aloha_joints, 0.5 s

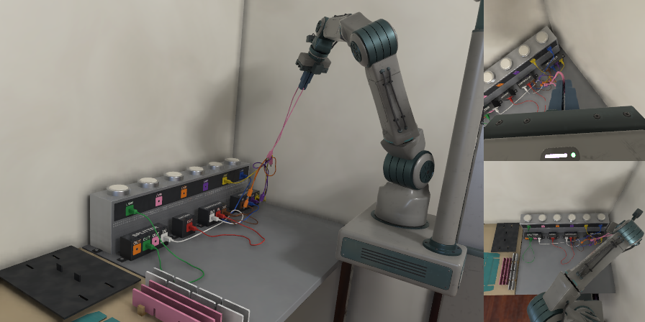R joints -68 33 -118 102 41 66 -21, 492 -149 535, 44 -26 -86, -53 -85 -1, 2. Torso joints 587. Camera -154 1229 573, 53 -82 -22, -83 -55 8
[-1.194, 0.579, -2.056, 1.772, 0.708, 1.149, -0.370, 0.02, 0.587]

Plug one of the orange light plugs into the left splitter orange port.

[-1.319, 0.529, -2.260, 1.998, 0.698, 1.087, -0.630, 0.00, 0.587]
